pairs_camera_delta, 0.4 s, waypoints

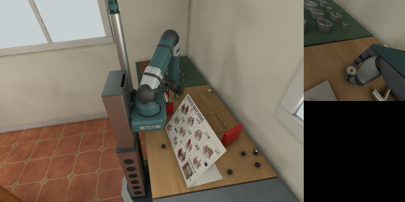R 218 -42 1396, -10 61 78, 79 -43 44, 13, tips 15 27 124, 16 66 126, 6 44 74. Base. Camera 865, -8 -78 -62

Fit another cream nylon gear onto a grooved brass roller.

position x=+0 y=+0 z=+0 rotation rx=+0.0 ry=+0.1 rz=+0.0 grip=-13 thumb thumb_x=+1 thumb_y=+19 thumb_z=-6 index index_x=+2 index_y=-19 index_z=-7 middle middle_x=+0 middle_y=+0 middle_z=-3 | base forward=+0 left=+0 turn_left=+0.0
